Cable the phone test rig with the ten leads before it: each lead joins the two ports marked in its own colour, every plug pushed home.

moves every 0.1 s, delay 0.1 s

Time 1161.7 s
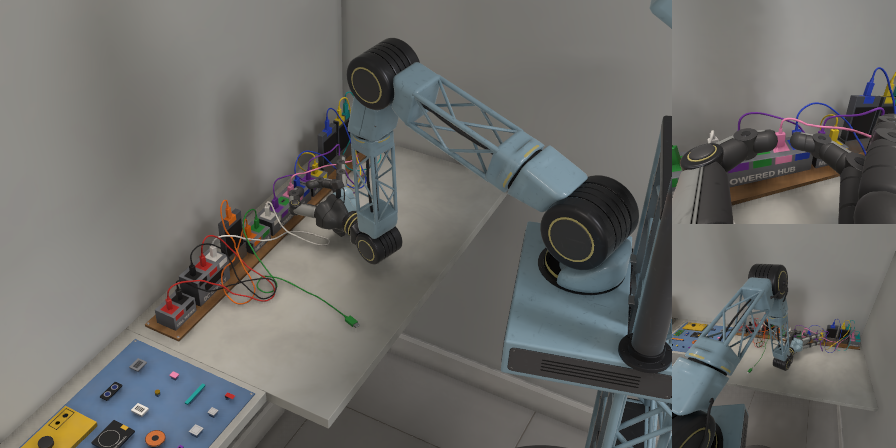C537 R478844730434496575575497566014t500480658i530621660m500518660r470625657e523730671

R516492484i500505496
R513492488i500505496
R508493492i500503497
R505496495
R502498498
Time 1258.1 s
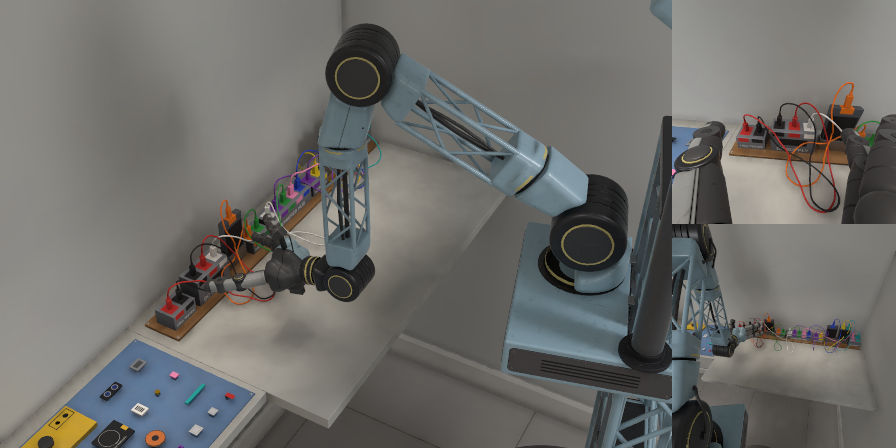C537 R445829643413523544546500589153t500407676i530623658m500591678r470623658e512697618

hold
hold
hold
hold
hold
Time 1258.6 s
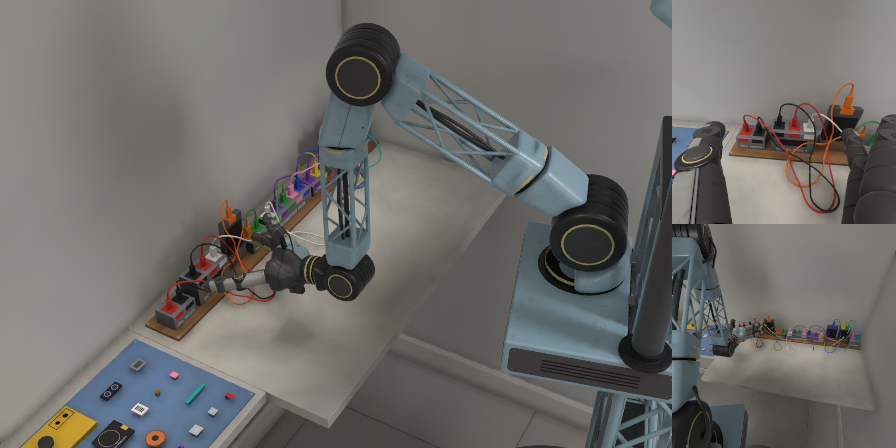C537 R445829643413523544546500589153t500407676i530623658m500591678r470623658e512697618

hold
hold
hold
hold
hold
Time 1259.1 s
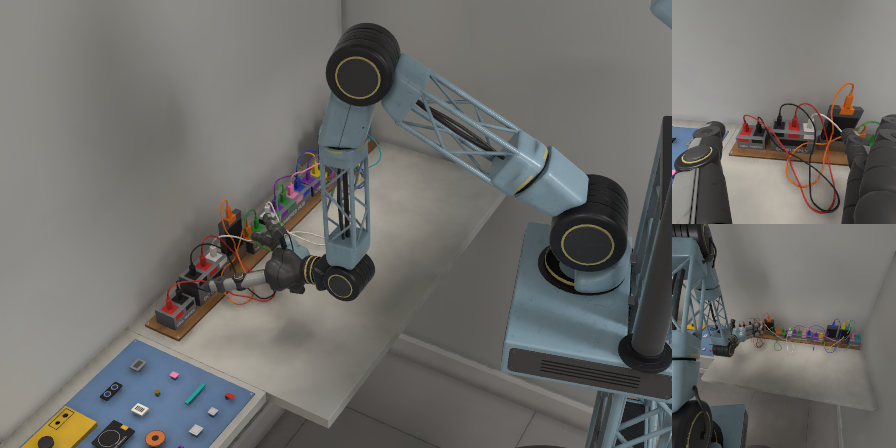C537 R445829643413523544546500589153t500407676i530623658m500591678r470623658e512697618

done
